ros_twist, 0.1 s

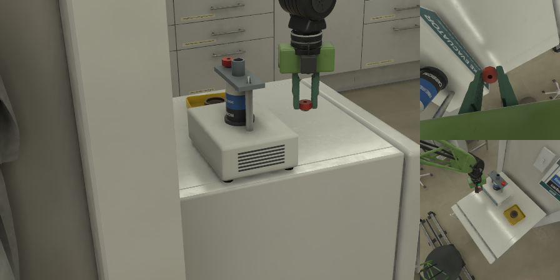R 874 -15 106, 0 0 -100, -84 54 0, 27. Base. Camera 1713 962 627, -47 -78 -42, -84 54 -4

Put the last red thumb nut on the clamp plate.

twist: {linear: {x: 0.046, y: -0.003, z: 0.097}, angular: {x: 0.00, y: 0.00, z: 1.25}}
gripper: {position: 0.018}
cmd_vel: {linear: {x: 0.000, y: 0.000}, angular: {z: 0.00}}
